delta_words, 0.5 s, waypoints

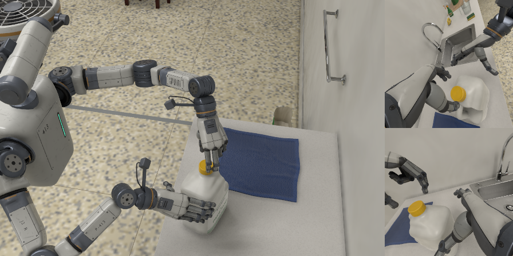R -6 1003 720, 46 61 65, 84 -5 -54, 96, tips 15 -36 106, 21 130 107, 4 130 108, -13 131 105, -30 123 86. L 42 925 796, -1 100 0, -30 0 95, 65, tips 15 -7 124, 24 -87 125, 6 -87 125, -10 -40 66, -21 -39 60. Camera 1234, 0 71 71, 100 0 0

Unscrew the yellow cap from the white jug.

R right 8 down 15 away 19t501500500i500500500m500500500r500500500l499502497 L right 3 down 16 away 6 tipaway 0 close 16t501486499i499508500m500508499r500500499l500500499
